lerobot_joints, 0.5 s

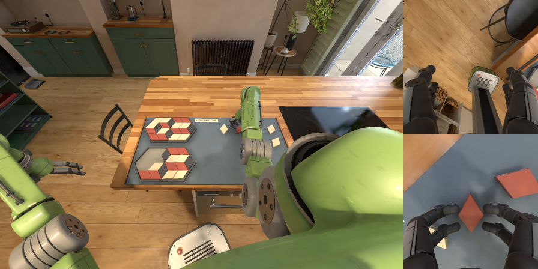R joints 33 18 45 36 137 124 -106, 523 -481 19, 0 0 -100, -86 -51 0, 37, tips 18 -26 131, 18 28 130, -18 28 130, -18 -27 131. L joints 23 0 81 35 68 -157 151, 507 381 154, 0 0 -100, 29 -96 0, 126, tips 18 74 147, 18 -74 147, -18 -74 147, -18 74 147. Torso joints 805. Base. Head -25 53. Camera 102 -32 714, 55 -25 -80, -42 -91 0
{"right_j1.pos": 32.7, "right_j2.pos": 17.6, "right_j3.pos": 45.5, "right_j4.pos": 36.4, "right_j5.pos": 137.0, "right_j6.pos": 123.6, "right_j7.pos": -106.2, "right_grip.pos": 30, "right_thumb_x.pos": 18.2, "right_thumb_y.pos": -25.7, "right_thumb_z.pos": 130.7, "right_index_x.pos": 18.4, "right_index_y.pos": 27.7, "right_index_z.pos": 130.2, "right_middle_x.pos": -18.4, "right_middle_y.pos": 27.6, "right_middle_z.pos": 130.4, "right_ring_x.pos": -18.4, "right_ring_y.pos": -27.4, "right_ring_z.pos": 130.7, "left_j1.pos": 23.4, "left_j2.pos": 0.4, "left_j3.pos": 81.2, "left_j4.pos": 34.6, "left_j5.pos": 67.6, "left_j6.pos": -156.7, "left_j7.pos": 151.3, "left_grip.pos": 100, "left_thumb_x.pos": 18.4, "left_thumb_y.pos": 74.0, "left_thumb_z.pos": 146.6, "left_index_x.pos": 18.4, "left_index_y.pos": -74.1, "left_index_z.pos": 146.5, "left_middle_x.pos": -18.4, "left_middle_y.pos": -74.1, "left_middle_z.pos": 146.5, "left_ring_x.pos": -18.4, "left_ring_y.pos": 74.1, "left_ring_z.pos": 146.5, "t1.pos": 805.0, "forward.pos": 0.0, "left.pos": 0.0, "turn_left.pos": 0.0, "pan.pos": -24.7, "tilt.pos": 52.6}

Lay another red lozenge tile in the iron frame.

{"right_j1.pos": 32.6, "right_j2.pos": 17.5, "right_j3.pos": 45.0, "right_j4.pos": 36.6, "right_j5.pos": 137.5, "right_j6.pos": 122.8, "right_j7.pos": -106.1, "right_grip.pos": 20, "right_thumb_x.pos": 18.2, "right_thumb_y.pos": -21.3, "right_thumb_z.pos": 130.8, "right_index_x.pos": 18.4, "right_index_y.pos": 19.4, "right_index_z.pos": 130.2, "right_middle_x.pos": -18.4, "right_middle_y.pos": 18.5, "right_middle_z.pos": 130.4, "right_ring_x.pos": -18.4, "right_ring_y.pos": -18.4, "right_ring_z.pos": 130.6, "left_j1.pos": 23.4, "left_j2.pos": 0.4, "left_j3.pos": 81.2, "left_j4.pos": 34.6, "left_j5.pos": 67.6, "left_j6.pos": -156.7, "left_j7.pos": 151.3, "left_grip.pos": 100, "left_thumb_x.pos": 18.4, "left_thumb_y.pos": 74.0, "left_thumb_z.pos": 146.6, "left_index_x.pos": 18.4, "left_index_y.pos": -74.1, "left_index_z.pos": 146.5, "left_middle_x.pos": -18.4, "left_middle_y.pos": -74.1, "left_middle_z.pos": 146.5, "left_ring_x.pos": -18.4, "left_ring_y.pos": 74.1, "left_ring_z.pos": 146.5, "t1.pos": 805.0, "forward.pos": 0.1, "left.pos": 0.0, "turn_left.pos": 0.0, "pan.pos": -24.7, "tilt.pos": 52.6}
